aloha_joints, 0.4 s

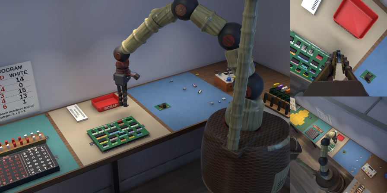R joints -16 24 30 81 0 45 -6, 632 176 92, 0 0 -100, 38 -93 0, 14. Torso joints 248. Base. Camera -520 1213 990, 60 -63 -49, -73 -69 -1
[-0.283, 0.418, 0.516, 1.415, -0.001, 0.782, -0.102, 0.11, 0.248, 0.000, 0.000, 0.000]

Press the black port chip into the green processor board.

[-0.428, 0.397, 0.527, 1.439, 0.001, 0.772, -0.548, 0.00, 0.248, 0.000, 0.000, 0.000]
